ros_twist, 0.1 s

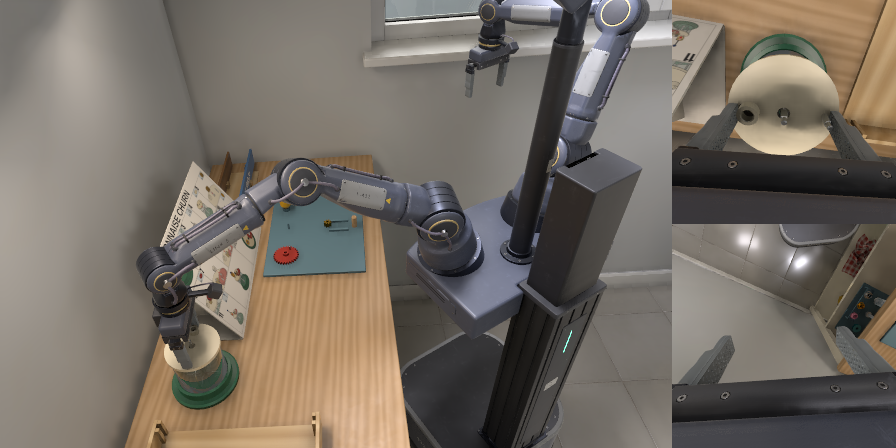R 381 -230 338, 0 0 -100, 0 100 0, 110. L 139 797 143, 0 0 -100, -90 43 0, 96. Base. Camera -600 794 1001, 68 -34 -65, -50 -86 -7

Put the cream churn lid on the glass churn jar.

right_twist: {linear: {x: 0.000, y: 0.000, z: 0.000}, angular: {x: 0.00, y: 0.00, z: 0.00}}
right_gripper: {position: 0.110}
left_twist: {linear: {x: -0.002, y: -0.001, z: -0.023}, angular: {x: 0.00, y: 0.00, z: 0.00}}
left_gripper: {position: 0.085}
cmd_vel: {linear: {x: 0.000, y: 0.000}, angular: {z: 0.00}}
